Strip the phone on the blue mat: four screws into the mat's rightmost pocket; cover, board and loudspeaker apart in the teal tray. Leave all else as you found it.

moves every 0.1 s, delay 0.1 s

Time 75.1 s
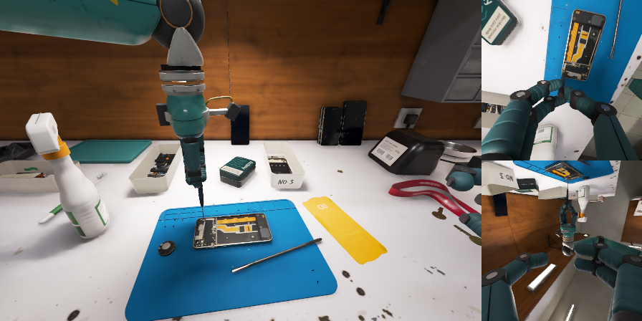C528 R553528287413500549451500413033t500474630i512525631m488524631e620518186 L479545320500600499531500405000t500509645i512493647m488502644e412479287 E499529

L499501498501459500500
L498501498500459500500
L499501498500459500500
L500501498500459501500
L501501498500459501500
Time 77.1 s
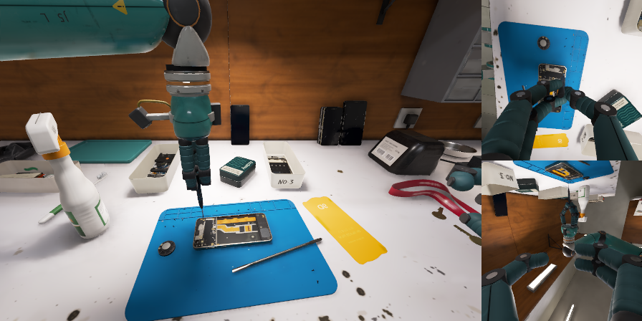C528 R553528287413500549451500413033t500474630i512525631m488524631e620518186 L481544318500600499476501597000t500509645i512493647m488502644e414489285 E499529

L501501502500459500500
L501501502500459500500
L502501502500460501500
L501501503500460501500
L500501502501459500500
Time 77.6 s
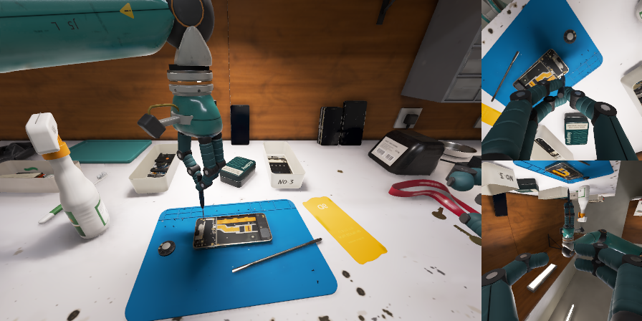C528 R553528287413500549451500413033t500474630i512525631m488524631e620518186 L482544319499600499416500554000t500509645i512493647m488502644e415493285 E499529

L499501502501459500500
L498501502500459500500
L499501502500464500500
L500502501500480500500
L500501501500494500500
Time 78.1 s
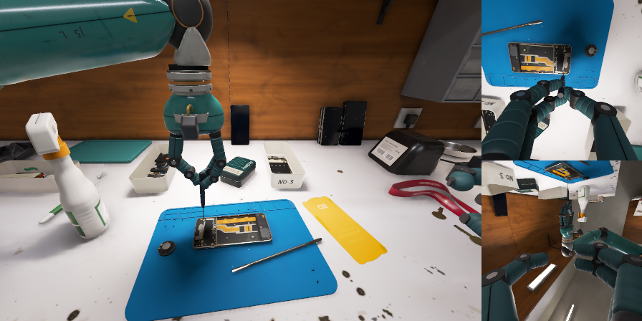C528 R553528287413500549451500413033t500474630i512525631m488524631e620518186 L481544320500600499401500486000t500509645i512493647m488502644e416496284 E499529

hold
hold
L500497500
L500493500500504500500
L501493499500523500500
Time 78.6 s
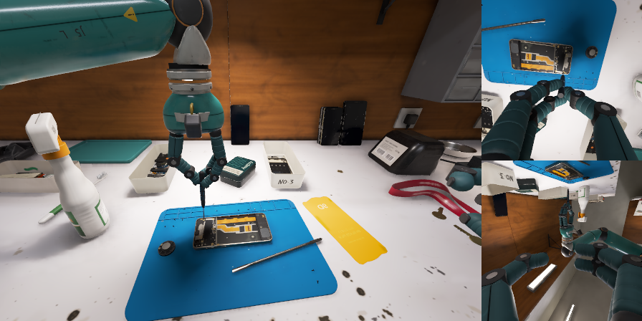C528 R553528287413500549451500413033t500474630i512525631m488524631e620518186 L481544320500600499401500485000t500509645i512493647m488502644e417497284 E499529

L502497498500544500500
L502500497500554500500
L501500496500555500500
L500500496500555500500
L499500497500556500500
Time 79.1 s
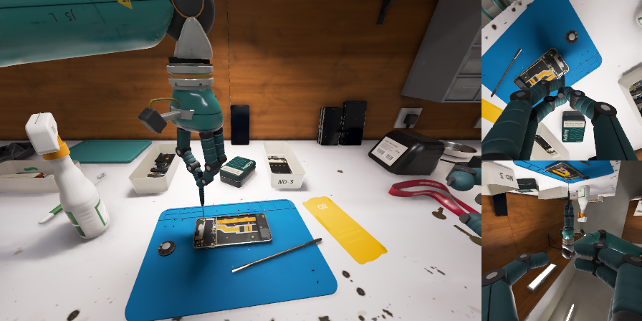C528 R553528287413500549451500413033t500474630i512525631m488524631e620518186 L482542318499600500423500564000t500509645i512493647m488502644e415492285 E499529

L499500497499556500500
L498500497499556500500
L498500497500555500500
L497500497500555500500
L497499499499556500500
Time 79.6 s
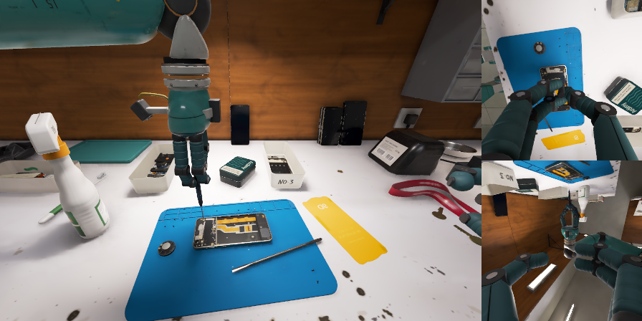C528 R553528287413500549451500413033t500474630i512525631m488524631e620518186 L481542317499600501516499599000t500509645i512493647m488502644e413487286 E499529

L496500500499556500500
L496500501499555500500
L496500501500555500500
L496500502500556499500
L497500502499556500500
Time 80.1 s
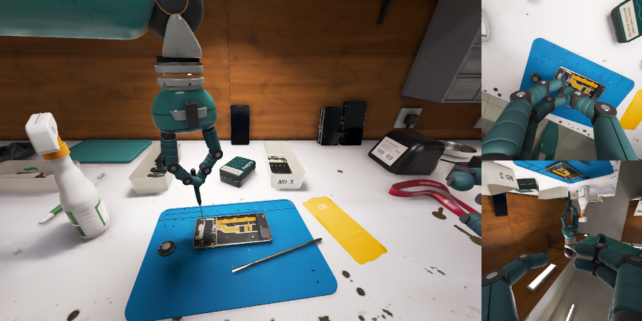C528 R553528287413500549451500413033t500474630i512525631m488524631e620518186 L479542317500600501593500536000t500509645i512493647m488502644e410483286 E499529

L498500503499555500500
L499500503500555500500
L499500503500556500500
L500500503500556500500
L500500504499556500500
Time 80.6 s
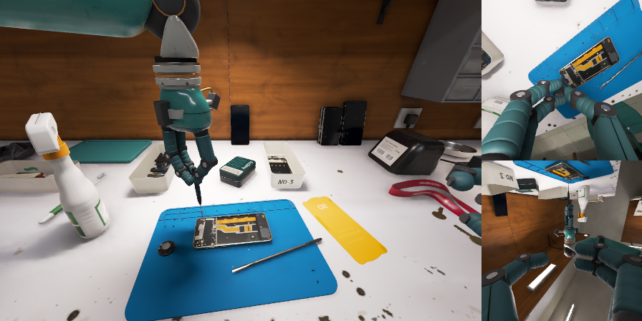C528 R553528287413500549451500413033t500474630i512525631m488524631e620518186 L478542319500600500578500438000t500509645i512493647m488502644e410479287 E499529

L501499504499556500500
L502500503500555500500
L502501502500555500500
L503500502500556500500
L504499501500556500500
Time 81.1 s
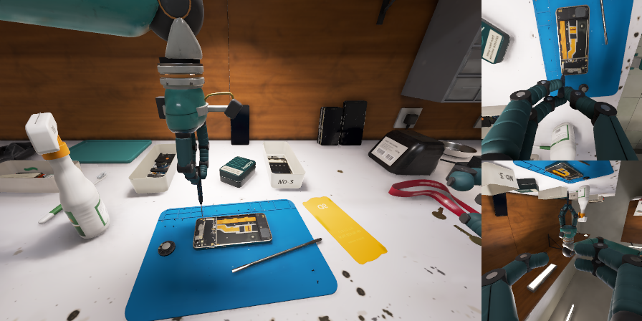C528 R553528287413500549451500413033t500474630i512525631m488524631e620518186 L479542320500600500486500401000t500509645i512493647m488502644e411477287 E499529

L503500500500556500500
L503500500500552500500
L502501500500532500500
L501501500500512500500
hold
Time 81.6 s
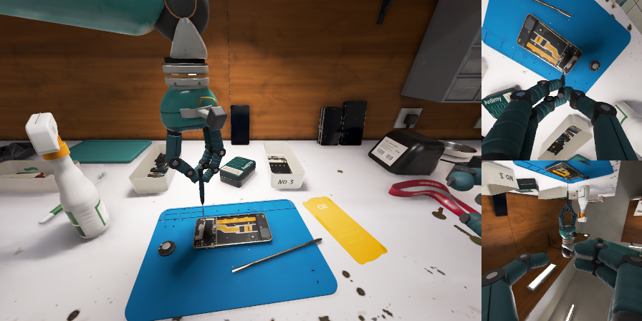C528 R553528287413500549451500413033t500474630i512525631m488524631e620518186 L480543320500600500419500442000t500509645i512493647m488502644e413475288 E499529

hold
hold
L500502500
L500504500
L500504500
L500503500
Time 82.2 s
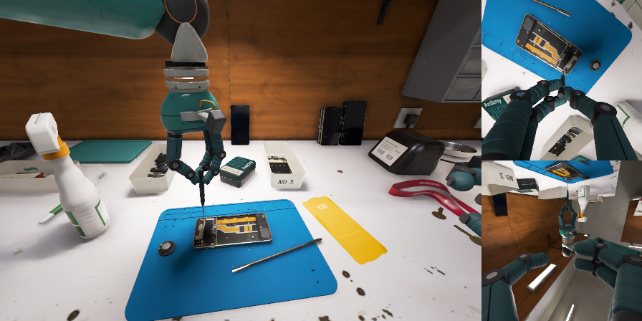C528 R553528287413500549451500413033t500474630i512525631m488524631e620518186 L480544320500600500418500443000t500509645i512493647m488502644e413476288 E499529

L500502500
L500502500
L500502500
L500500500
hold
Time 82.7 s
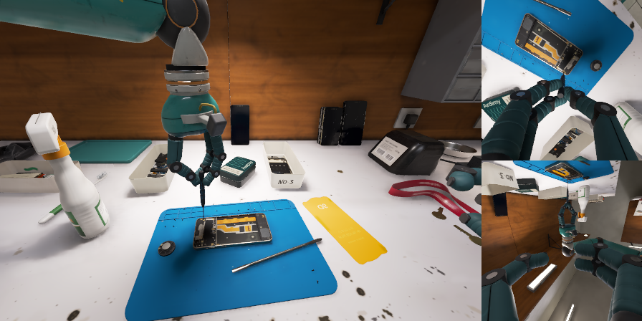C528 R553528287413500549451500413033t500474630i512525631m488524631e620518186 L481544320500600500418500442000t500509645i512493647m488502644e413476288 E499529

hold
hold
hold
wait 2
L500499500
hold
